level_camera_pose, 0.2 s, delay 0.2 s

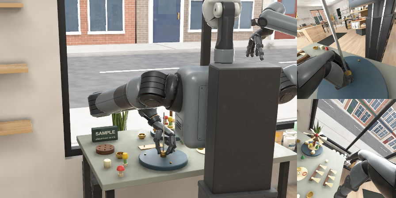R 485 216 1698, 0 100 0, -17 0 99, 96, tips 17 -13 122, 29 106 123, 6 107 125, -18 107 121. L 72 625 1564, -10 91 -40, -96 2 28, 16, tips 23 -28 123, 25 -61 124, 6 -61 123, -14 -43 56. Base. Camera 670, 0 24 97, 100 -1 0
R621554675500600500483500599096t500500500i500500500m500500500r500500500 L518656641490591460404502528016t500500500i500500500m500500500r500500500 B500500500

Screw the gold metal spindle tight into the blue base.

R621554674 L518656640483591462410501544001t494467485i499517493m500515493
